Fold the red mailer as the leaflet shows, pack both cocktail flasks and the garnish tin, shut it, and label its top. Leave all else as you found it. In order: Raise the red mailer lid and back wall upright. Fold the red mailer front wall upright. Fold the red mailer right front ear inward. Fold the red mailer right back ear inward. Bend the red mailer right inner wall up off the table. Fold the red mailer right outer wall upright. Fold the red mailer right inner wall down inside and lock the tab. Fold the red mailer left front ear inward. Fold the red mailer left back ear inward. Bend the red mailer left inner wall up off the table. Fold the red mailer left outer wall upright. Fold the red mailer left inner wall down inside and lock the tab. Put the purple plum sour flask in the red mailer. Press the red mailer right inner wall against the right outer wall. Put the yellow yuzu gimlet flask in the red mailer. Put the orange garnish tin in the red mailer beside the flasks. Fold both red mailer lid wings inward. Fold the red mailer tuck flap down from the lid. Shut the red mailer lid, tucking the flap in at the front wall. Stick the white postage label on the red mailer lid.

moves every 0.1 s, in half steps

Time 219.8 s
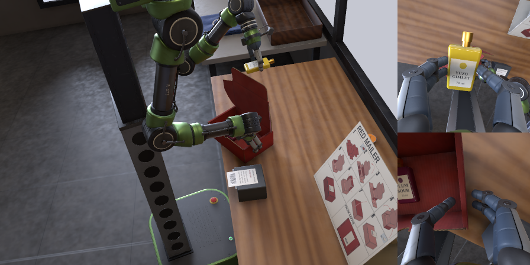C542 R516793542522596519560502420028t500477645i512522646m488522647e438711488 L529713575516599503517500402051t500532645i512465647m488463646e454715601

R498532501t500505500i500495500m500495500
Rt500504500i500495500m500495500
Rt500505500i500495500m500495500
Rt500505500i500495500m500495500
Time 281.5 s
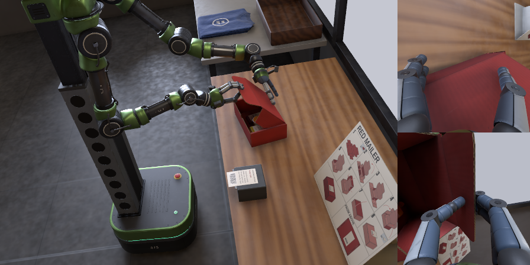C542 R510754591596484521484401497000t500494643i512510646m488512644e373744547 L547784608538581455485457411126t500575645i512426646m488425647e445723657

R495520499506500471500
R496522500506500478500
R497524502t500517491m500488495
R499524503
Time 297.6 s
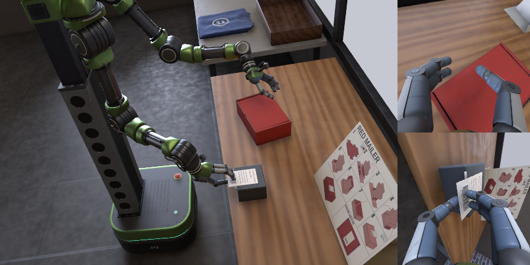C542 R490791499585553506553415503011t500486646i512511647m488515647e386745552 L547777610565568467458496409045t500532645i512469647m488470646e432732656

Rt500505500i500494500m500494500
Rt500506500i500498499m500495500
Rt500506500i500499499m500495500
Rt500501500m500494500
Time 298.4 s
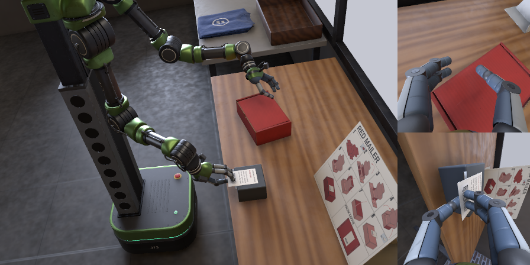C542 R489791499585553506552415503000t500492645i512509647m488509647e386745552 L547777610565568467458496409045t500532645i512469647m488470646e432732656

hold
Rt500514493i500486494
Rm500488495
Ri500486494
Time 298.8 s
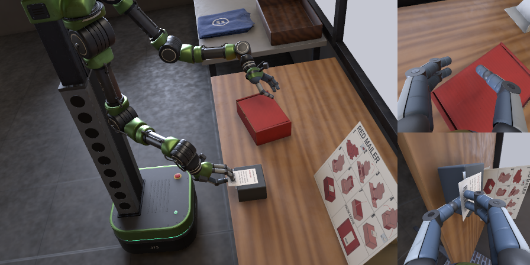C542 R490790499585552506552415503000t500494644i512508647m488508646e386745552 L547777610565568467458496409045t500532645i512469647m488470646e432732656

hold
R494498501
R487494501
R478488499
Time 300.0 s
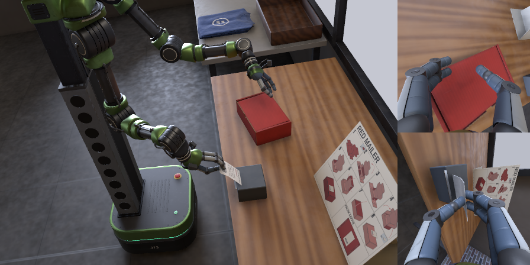C542 R482769498585553506553415503000t500496644i512507647m488508646e384745554 L544775609550579466479473406045t500532645i512469647m488470646e434731656

R520430551499496498500 L487488498481478532500
R539458582499494498500 L489488497481480534500
R549482603501492497500 L489488497481480534500
R554494612501492497500 L489490497481480534500
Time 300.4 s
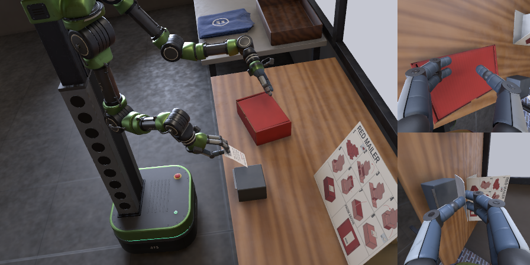C542 R490763513585552509552415506000t500496644i512507647m488508646e383745554 L542773608538584462498459409045t500532645i512469647m488470646e435730656

R556500616501492497500 L486490496482478533500
R558500614501492497500 L486490496482478533500
R556502616502492496500 L488488495481478532500
R557502613502492496500 L489490497485482525500
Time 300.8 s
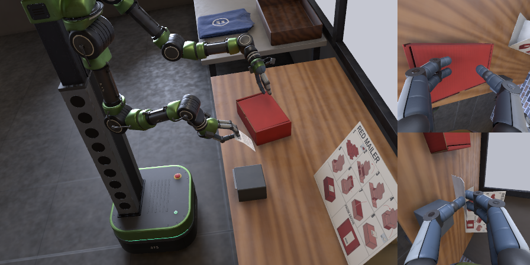C542 R500763533585551513550414508000t500496644i512507647m488508646e383745553 L540771607525586456520451415045t500532645i512469647m488470646e436730657

R556502616502490496500 L493494500490490515500
R556502616501490497500
R556502616501492497500
R557500613501492497500
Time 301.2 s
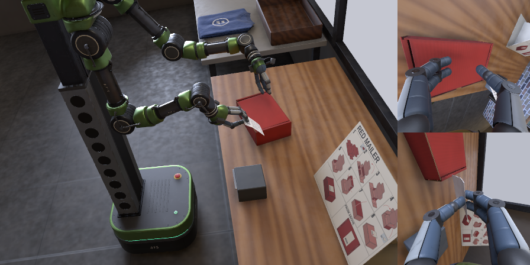C542 R511764554585550517549413510000t500496644i512507647m488508646e388745552 L539771607523586455524450417045t500532645i512469647m488470646e436730657

R557500613501492497500
R554502612501492497500t500509496
R554502612501492497500
R554500612501490497500
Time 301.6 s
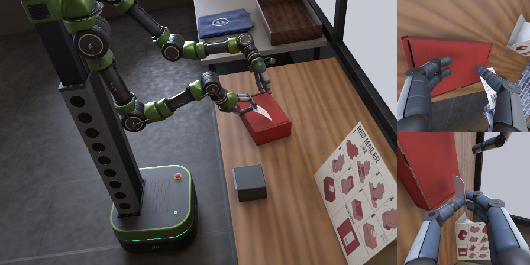C542 R521764575585548521547412512000t500495644i512507647m488508646e398744554 L539771607523586455524450417045t500532645i512469647m488470646e436730657

R556500611501490497500
R544500590
R524500553501496497500
hold
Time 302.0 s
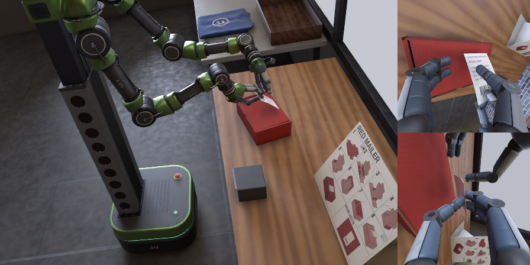C542 R529764589585547524545412513000t500495644i512507647m488508646e407742558 L539771607523586455524450417045t500532645i512469647m488470646e436730657

hold
hold
hold
hold
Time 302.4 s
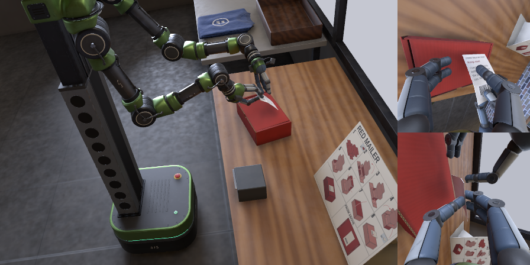C542 R529764589585547525545412513000t500495644i512507647m488508646e407742558 L539771607523586455524450417045t500532645i512469647m488470646e436730657

hold
R500498500
R499498498i500486493m500487493
hold
hold
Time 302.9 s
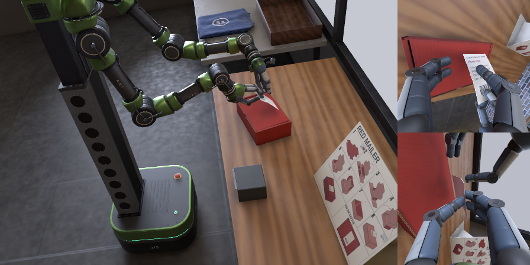C542 R529764589585547525545412513000t500495644i512507647m488507646e407742558 L539771607523586455524450417045t500532645i512469647m488470646e436730657

hold
R498512501
R500524500
R498534501
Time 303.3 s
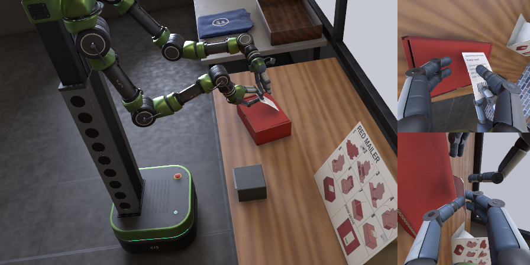C542 R529767589585547525545412513000t500495644i512507647m488507646e407742558 L539771607523586455524450417045t500532645i512469647m488470646e436730657

R497534499499500503500
R492534498499500505500
R486532496500500507500 L500500496
R481532495498500508500 L504506475
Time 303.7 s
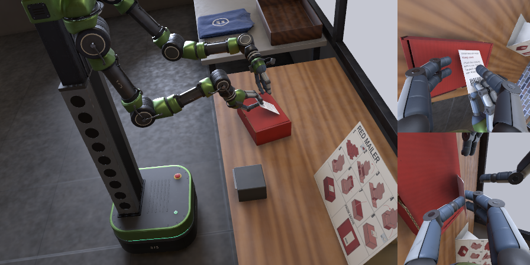C542 R528774588583550524548413514000t500495644i512507647m488507646e406742557 L539771606523586455524450417045t500532645i512469647m488470646e436730657

R481530495496500509500 L508514451
R481530495495500512500 L513518435
R484530496496500514500 L515520431
R485532495496500516500 L514522434
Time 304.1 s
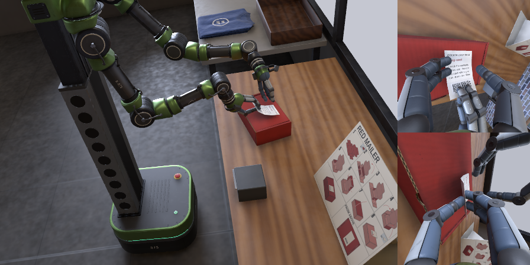C542 R525780588579556523554417516000t500495644i512507647m488507646e406743557 L542775595523586455524450417045t500532645i512469647m488470646e440727653

R486530496496500516500 L513522439500500500500
R490520499 L509526456
L503532473
Rt500509497i500485493 L500534488
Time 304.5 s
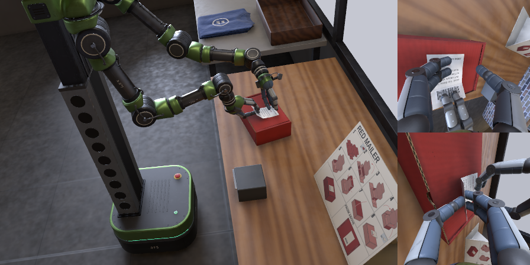C542 R523783587576561522559421517000t500495644i512507647m488507646e407742558 L544781588522586455524450417045t500532645i512469647m488470646e444722648

L496532498
L498518501
Lm500498501
Lm500496502
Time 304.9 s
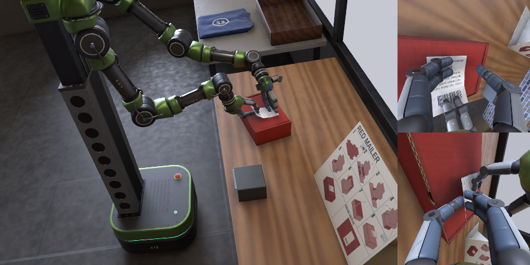C542 R523783587576561522559421517000t500494645i512507647m488507645e407742558 L544783588523586455524450417042t500532645i512472646m488473645e446721648

Li500497501m500495502
Li500496501m500494502
Rt500507497i500489495m500491496 Lm500493502
R500496500t500503499i500496498m500497499 L496508500i500495501
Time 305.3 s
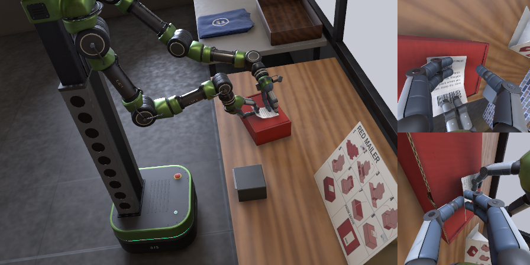C542 R523783587576561522559421517000t500494645i512507647m488507645e407742558 L544783588522586455524450417042t500532645i512472646m488473645e446720648

Rt500499500i500501500m500501500 Lm500492503
R500496500t500498500i500502500m500502500 Li500494502m500491503
R500496500t500496500i500503500m500504500
R500494500t500495500i500504500m500505500 Li500494502m500490503
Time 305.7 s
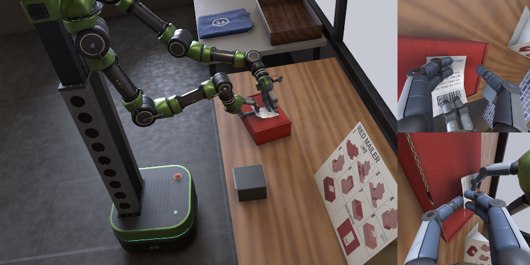C542 R523782587576561522559421517001t500491645i512510647m488509646e408742558 L544783587522586455524450417043t500532645i512471646m488473646e446720647

Rt500485500i500511500m500512501 L496510500i500494501m500489502
R498496501t500484500m500509501 Li500493501
R500496500t500486500 Lm500488502
R497496499t500491499
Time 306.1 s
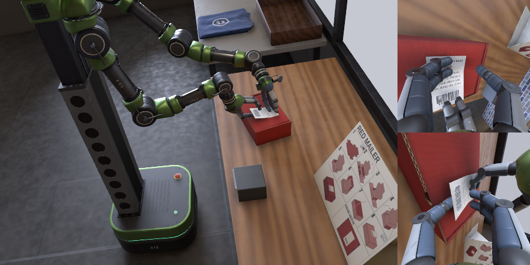C542 R524782587576561522559421517026t500476645i512519647m488519647e408742558 L544783587522586455524450417043t500532645i512471646m488472646e446720647

R495494499m500501500 Li500493501m500488502
Rt500498499 Lm500487502
R492494498t500500499 Li500492501
R484488496t500502500 Lm500487502
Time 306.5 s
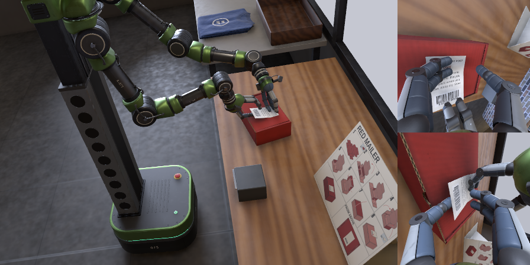C542 R524781587576561522558421517029t500474645i512520647m488519647e408742558 L544782587522586455525450417044t500532645i512470646m488471646e446721647

R473480493t500503500 Lm500486502
R463474489
R462470487t500503500
R461470488t500503500 Li500492502m500485503
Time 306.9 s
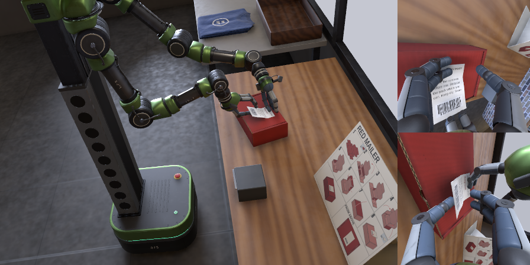C542 R519777586576561522558421517027t500476646i512520647m488519647e404743557 L544782587522586455525450417044t500532645i512469646m488472646e446721647

R467470482502502503500t500504500 Li500493502
R486474460506508510500 Lm500484503
R512480433512516516500t500503499
R536488412518522522500
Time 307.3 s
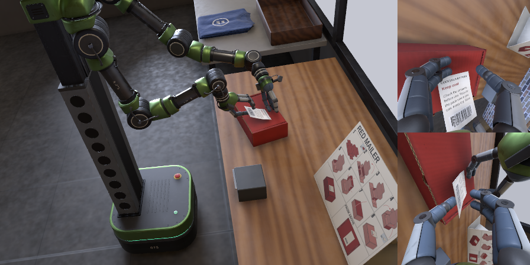C542 R517772577573565521564424510023t500480645i512520647m488519647e404743555 L544782587523586455524450417045t500532645i512469647m488470647e446720647

R548496400521526525500 Li500494501m500484502
R552498395522526526500
R549500402520524526500
R534498431513516518500t500499501 Li500495501
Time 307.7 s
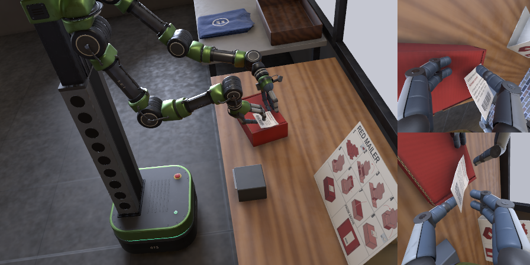C542 R526772559565573519576435489022t500480645i512520647m488519647e417739551 L544782587522586455524450417045t500532645i512469647m488470647e446720647

hold
R502498492501504502500
R498500501 Lm500483501
hold
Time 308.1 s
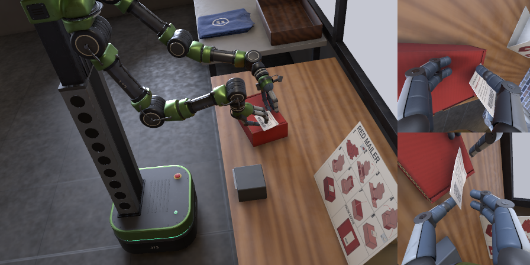C542 R527772557564574519576437487023t500479646i512520647m488519647e421738550 L544782587523586455524450417045t500532645i512469647m488470647e446720647

hold
hold
R501500502t500499500
R502500503 Li500496500
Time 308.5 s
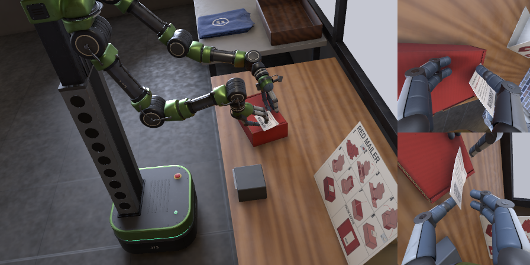C542 R527772557564574519576437487024t500479646i512520647m488519647e421738550 L544782587523586455524450417045t500532645i512469647m488470647e446720647

Lm500483501
R499500503 Li500496501
Rt500500499 Lm500482502
Li500497501
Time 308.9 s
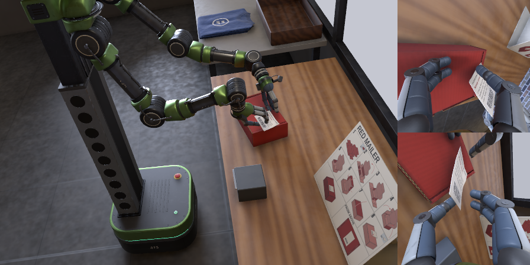C542 R527773557564574519576437487024t500479645i512520647m488519647e421738550 L544782587523586455524450417045t500532645i512469646m488470646e446720647

hold
Li500497501m500482502
Rt500499500i500498500m500499500
R498500501i500494500m500495500 L494502506
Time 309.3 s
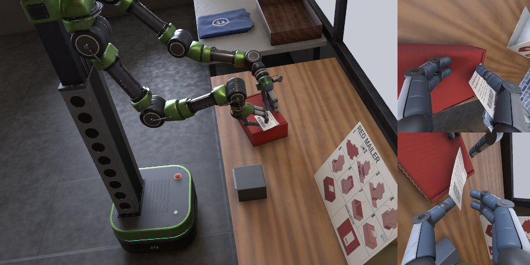C542 R527773557564574519576437487024t500478645i512519647m488519647e421738550 L544782587523586455524450417045t500532645i512469646m488470646e446720647

R497502502 L493484509m500481502
R494504501i500494500m500495500 L490468515i500498501
R492502502t500499501i500494500m500495500 L486456524497502499500i500501500
R490502503i500494500m500495500 L482454536491504501500i500503499m500496500
